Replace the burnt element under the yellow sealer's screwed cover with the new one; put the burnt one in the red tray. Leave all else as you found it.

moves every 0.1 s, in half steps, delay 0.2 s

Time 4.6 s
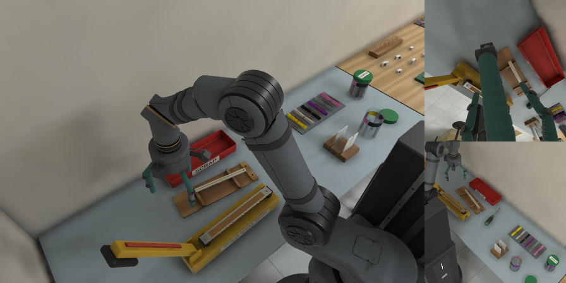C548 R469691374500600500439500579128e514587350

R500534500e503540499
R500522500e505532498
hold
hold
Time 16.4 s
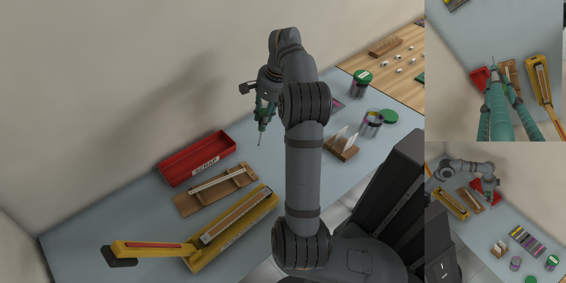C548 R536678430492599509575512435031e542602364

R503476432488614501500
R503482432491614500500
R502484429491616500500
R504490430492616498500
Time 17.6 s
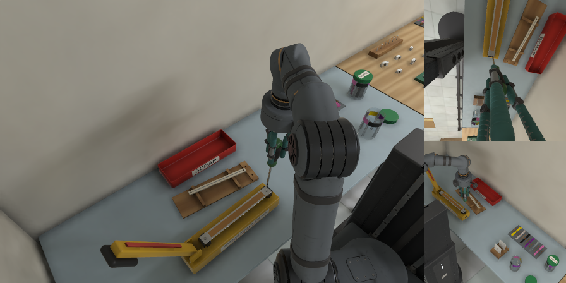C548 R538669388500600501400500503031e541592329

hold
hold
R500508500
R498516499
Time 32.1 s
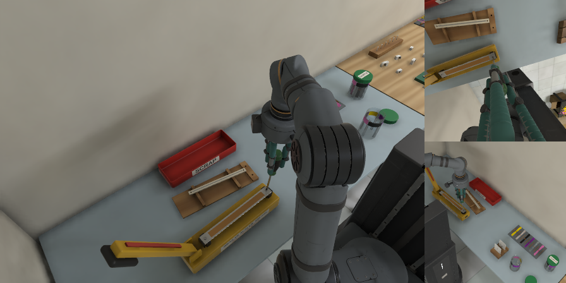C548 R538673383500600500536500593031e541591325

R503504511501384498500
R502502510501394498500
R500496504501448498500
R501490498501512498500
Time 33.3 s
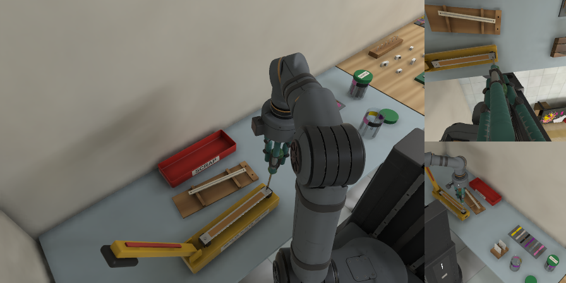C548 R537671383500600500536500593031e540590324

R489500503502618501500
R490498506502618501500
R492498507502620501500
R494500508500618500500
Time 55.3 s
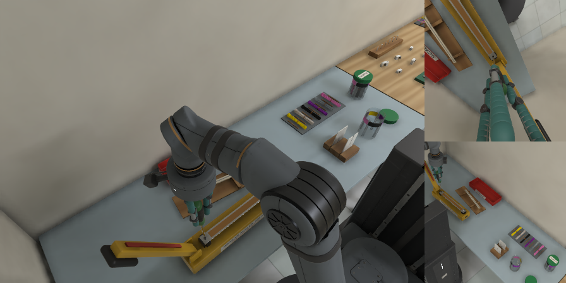C548 R486673346500600500578500437031e528593306

R506506492500384500500
R508506493500382500500
R509506496501384498500
R508506497501382498500
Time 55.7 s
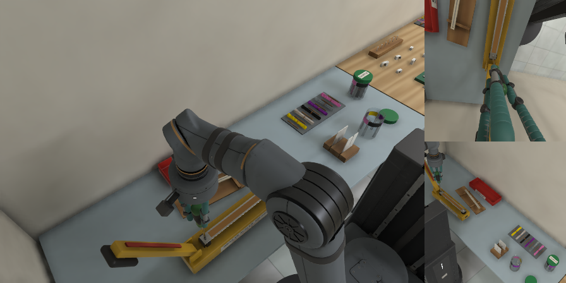C548 R487673344500600500599500517031e530591305

R509506500499384497500
R511506501499382497500
R512506504500384500500
R511506505500382500500
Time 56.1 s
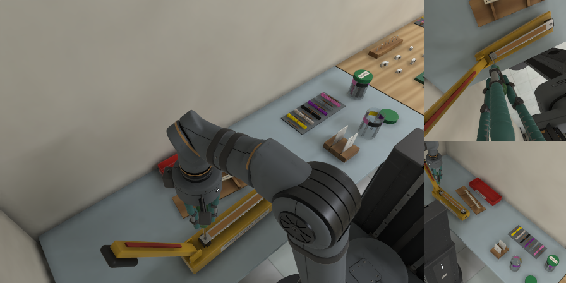C548 R489673343500600500551500586031e531590304

R507506508499382497500
R504506509500384496500
R504506509501384498500e495502504
R504506509501384498500
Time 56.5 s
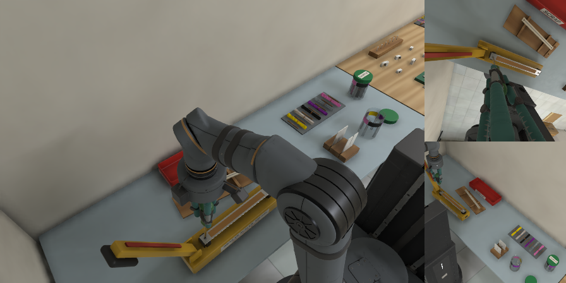C548 R491673345500600500467500594031e533589304

R502506510501384498500
R496506512501382498500
R497506510499392497500
R497506505501432498500
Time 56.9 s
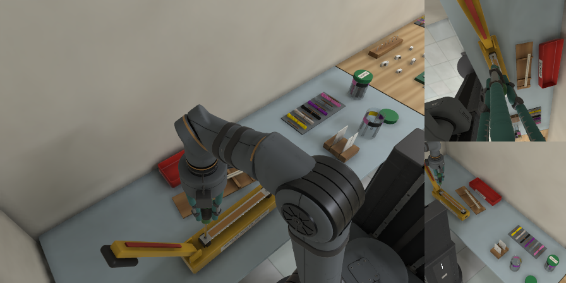C548 R491673347499600500407499536031e533589306

R500506500503474499500
hold
R502506501
R501504503499502497500
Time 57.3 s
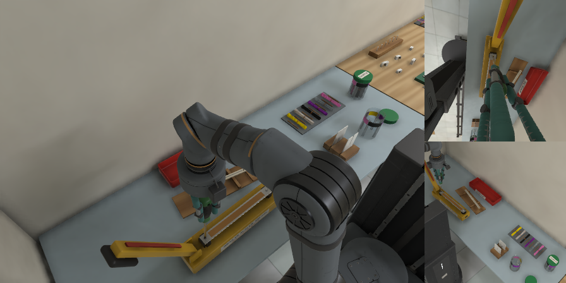C548 R490673348499600500400499495031e532589307

R502498501499516497500
R504492497501538498500
R505492494501572498500
R505496489500602500500
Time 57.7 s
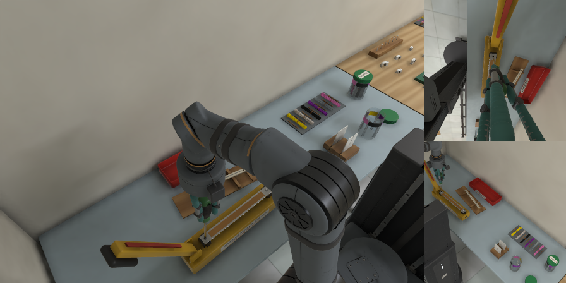C548 R490673348500600500400500504031e532589308

R502500487500614500500
R499500488500616500500
R497500489500618500500
R494500490500620500500
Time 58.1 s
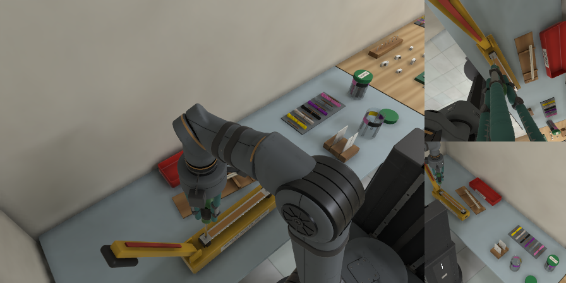C548 R491672346501600500430500571031e533589305

R493500492500618500500
R490498493501618503500
R491498495501620503500
R490500497500618500500
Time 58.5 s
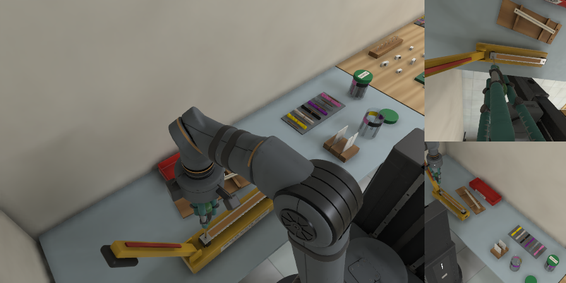C548 R490672344501600500512500599031e532589304

R488500501500618500500
R487500503500620500500
R491500504501620503500
R492500507502618501500
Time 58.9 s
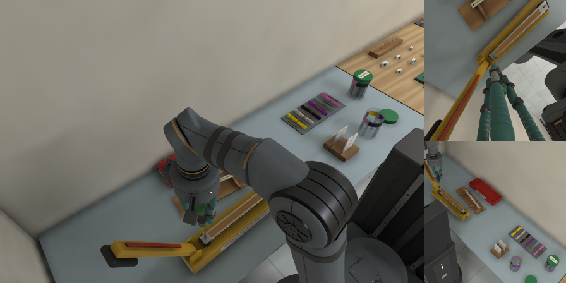C548 R488672343501600500585499553031e531590304

R493500510502618501500
R495500511500620500500
R499500511499618502500
R501500512502618501500
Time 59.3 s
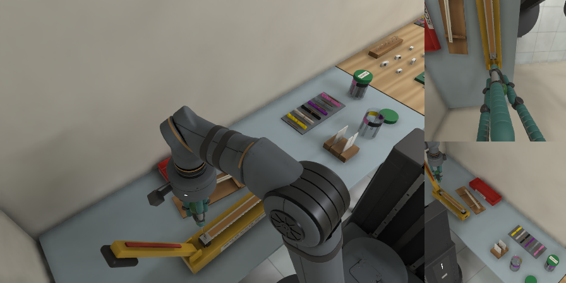C548 R486672345500600500594500467031e529592305

R503498511502618501500
R504498509500614500500e499510502
R504500506500588500500
R504500505500558500500
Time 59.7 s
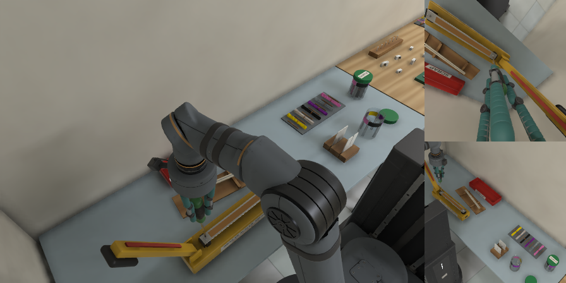C548 R486672347500600500534500406031e529592306

R501500503500528500500
hold
R500500500
hold
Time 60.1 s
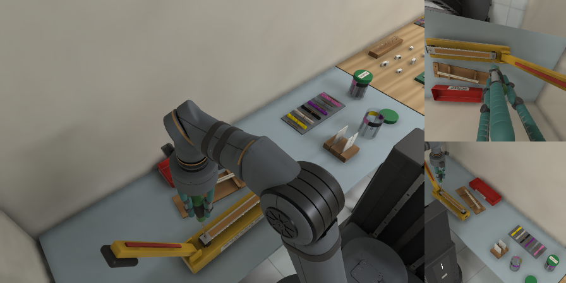C548 R487672348500600500497500400031e528594307

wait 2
R498506499500498500500
R496510498500486500500
R496508495500448500500
R494504495500408500500
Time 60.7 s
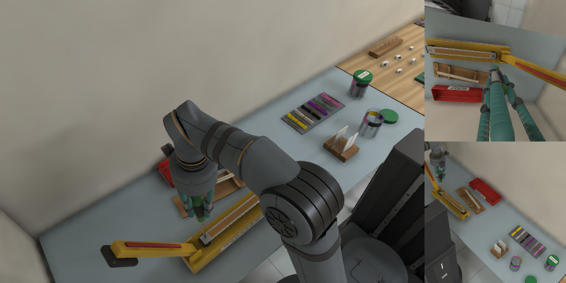C548 R487672348500600500498500400031e528594307

R496504491500388500500
R497504489502386501500
R499504488500384500500
R500504491500384500500
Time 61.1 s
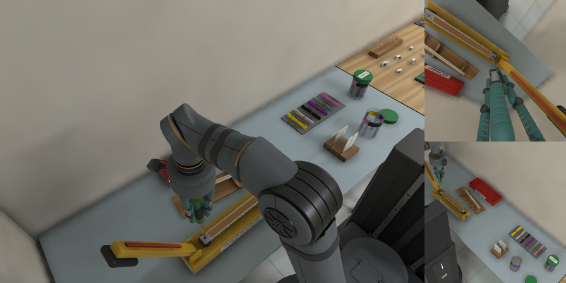C548 R486673347501600500553499415031e528593307

R504504493500384500500
R506504492500384500500
R508504493500382500500
R509504496498384499500
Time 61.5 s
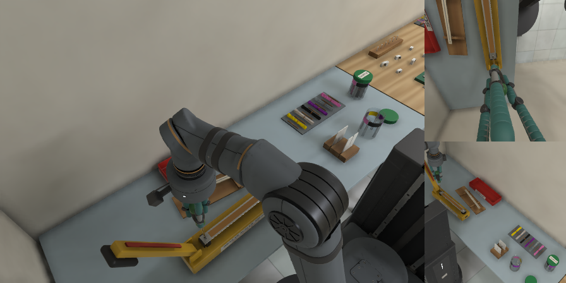C548 R486673344500600500599500485031e529592305

R510504498498382499500
R509504500500384500500
R511504501501384498500
R509504505501384498500
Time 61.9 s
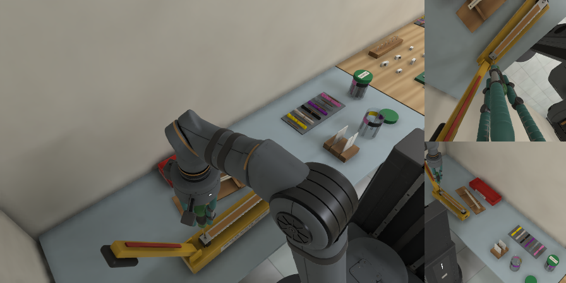C548 R488673343500600500575500566031e531590304

R508504506499384497500
R507502508499384497500
R506504510501384498500
R505504512500382500500e497502505
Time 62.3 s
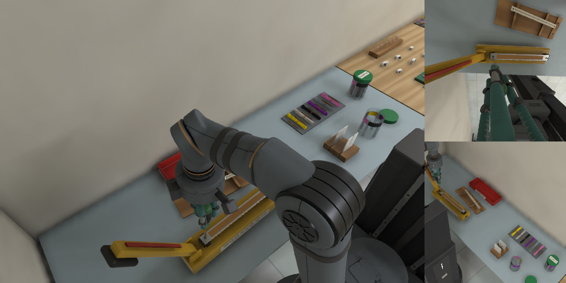C548 R490673344500600500498500600031e532589304

R503502513501384498500
R499502511501384498500
R497502510501384498500
R497502510501396498500
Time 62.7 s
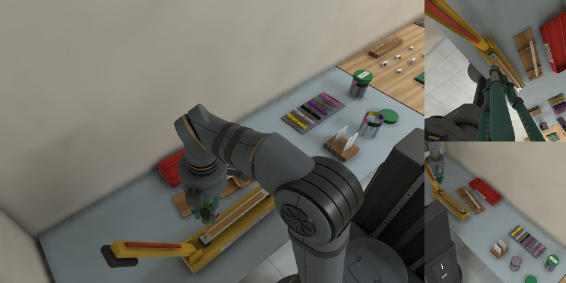C548 R491673346500600500423500563031e532589305

R498496504503450499500
R503490499503512499500
R505490496500566500500
R505494491499602502500
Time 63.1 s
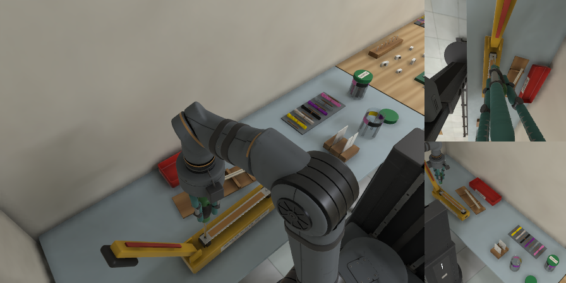C548 R490673348500600500400500502031e532589307

R502500487500618500500
R500500487500618500500
R497500487500618500500
R496500491500618500500
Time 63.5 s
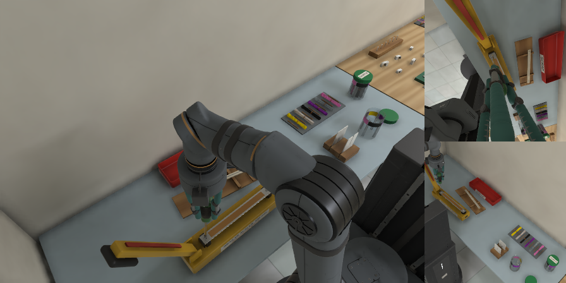C548 R491672347500600500416500554031e533589305

R493500492500620500500
R490500493499618502500
R489500495499616502500
R488498496502620501500
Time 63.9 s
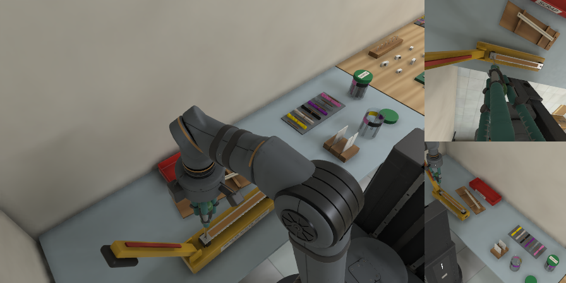C548 R490672344501600500501500600031e532590304

R488498501502618501500
R487500503501620503500
R488500505499620502500
R491500509500618500500
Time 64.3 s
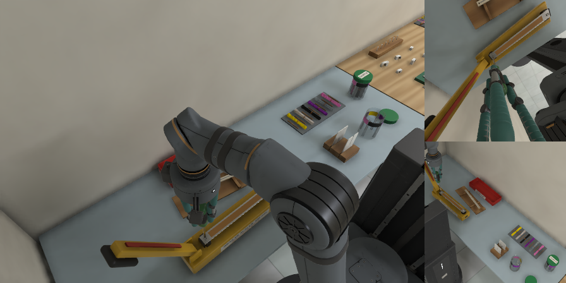C548 R488672343501600501578499563031e531590304

R493500510500618500500
R495500509502618501500
R499498511502620501500
R501498512502620501500
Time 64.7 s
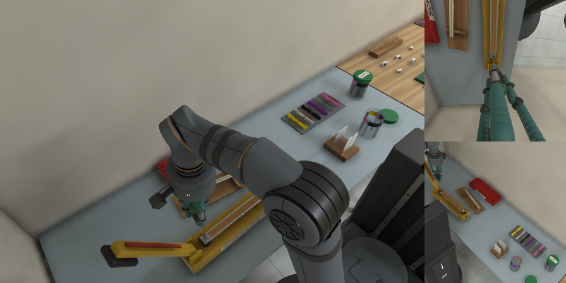C548 R486672345501600500598499478031e529592305

R501500512499618502500e497512505
R503502511500614500500
R505500507500586500500
R504498505502556501500
